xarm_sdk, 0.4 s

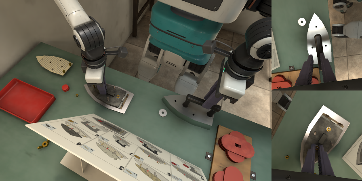R 440 -145 38, 0 0 -100, 86 52 0, 10. L 327 211 121, 0 0 -100, -99 -14 0, 21. Base. Camera 666 118 580, -46 -24 -86, -52 85 4
right.set_servo_cartesian([439.7, -144.7, 37.8, -180.0, -0.2, 121.1])
right.set_gripper_position(63)
left.set_servo_cartesian([327.4, 210.7, 121.2, 179.9, 0.0, -82.2])
left.set_gripper_position(137)
base.move(0.0, 0.0, 0.0)

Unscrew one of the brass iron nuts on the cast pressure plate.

right.set_servo_cartesian([438.1, -145.3, 37.7, -180.0, -0.2, 74.7])
right.set_gripper_position(43)
left.set_servo_cartesian([327.3, 210.7, 121.4, 179.9, 0.0, -82.2])
